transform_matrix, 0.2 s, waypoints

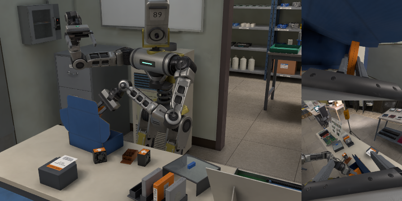R 460 -97 530, 28 78 -56, 94 -33 1, 110. L 447 -48 184, 54 -52 -67, 9 -75 65, 21. Base. Camera 1406 1251 791, -69 -65 -32, -68 73 -1
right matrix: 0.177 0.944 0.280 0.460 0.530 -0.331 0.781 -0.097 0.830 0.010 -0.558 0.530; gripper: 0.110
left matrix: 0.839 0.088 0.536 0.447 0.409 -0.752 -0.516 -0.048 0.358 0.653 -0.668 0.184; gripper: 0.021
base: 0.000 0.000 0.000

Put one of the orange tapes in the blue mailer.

right matrix: 0.176 0.944 0.280 0.460 0.529 -0.331 0.782 -0.097 0.830 0.010 -0.557 0.530
left matrix: 0.829 0.096 0.552 0.458 0.431 -0.738 -0.519 -0.073 0.357 0.668 -0.653 0.177; gripper: 0.013
